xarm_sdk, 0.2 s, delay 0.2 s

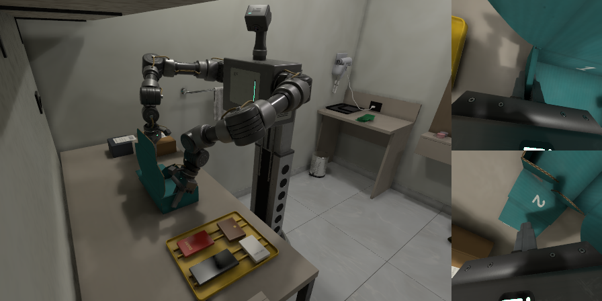R 543 -153 95, 3 0 -100, 67 74 2, 0. L 586 162 35, 52 0 -86, 0 -100 0, 9. Base. Camera 867 902 633, -52 -74 -43, -82 57 2
right.set_servo_cartesian([543.1, -152.8, 95.2, 178.9, 1.1, 138.0])
right.set_gripper_position(0)
left.set_servo_cartesian([585.7, 162.3, 35.1, -179.9, -31.0, -0.3])
left.set_gripper_position(71)
base.move(0.0, 0.0, 0.0)

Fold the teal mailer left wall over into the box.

right.set_servo_cartesian([572.2, -172.5, 60.3, 179.6, 0.6, 170.8])
right.set_gripper_position(3)
left.set_servo_cartesian([599.7, 196.5, 35.9, -180.5, -31.2, 0.0])
left.set_gripper_position(49)
base.move(-0.1, 0.0, 0.0)
